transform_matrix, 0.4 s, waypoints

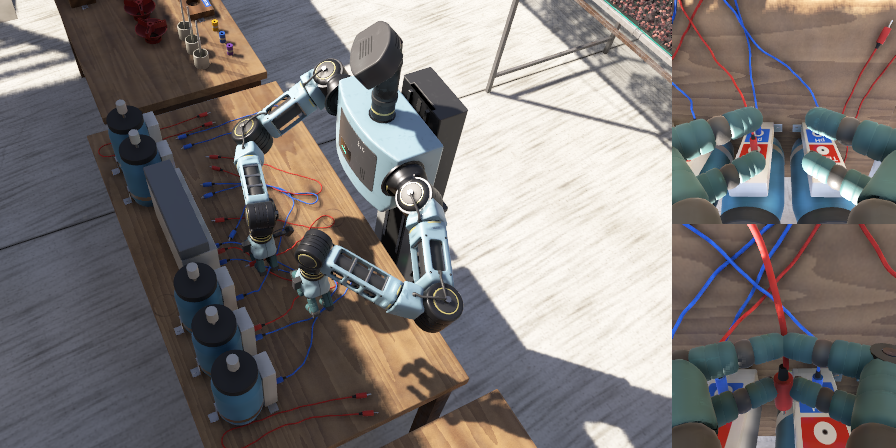R 420 55 104, 2 -1 -100, 1 100 -1, 0, tips 19 -5 107, 19 5 107, -19 11 107, -19 -12 107. L 382 290 242, 0 0 -100, 0 100 0, 26, tips 19 21 109, 19 -21 109, -19 -21 109, -19 21 109. Base. Camera 748 1001 1626, -30 -52 -80, -89 45 5
right matrix: -1.000 0.010 0.025 0.420 0.010 1.000 -0.007 0.055 -0.025 -0.007 -1.000 0.104; gripper: 0.000; thumb: 0.019 -0.005 0.107; index: 0.019 0.005 0.107; middle: -0.019 0.011 0.107; ring: -0.019 -0.012 0.107
left matrix: -1.000 0.001 0.001 0.382 0.001 1.000 -0.001 0.290 -0.001 -0.001 -1.000 0.242; gripper: 0.026; thumb: 0.019 0.021 0.109; index: 0.019 -0.021 0.109; middle: -0.019 -0.021 0.109; ring: -0.019 0.021 0.109
base: 0.000 0.000 0.000

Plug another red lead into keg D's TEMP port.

right matrix: -0.999 0.005 0.033 0.444 0.005 1.000 0.001 0.098 -0.033 0.001 -0.999 0.087; thumb: 0.019 0.006 0.096; index: 0.019 -0.013 0.089; middle: -0.019 -0.008 0.090; ring: -0.019 0.007 0.090
left matrix: -1.000 0.001 0.001 0.382 0.001 1.000 -0.003 0.290 -0.001 -0.003 -1.000 0.242; index: 0.019 -0.022 0.109
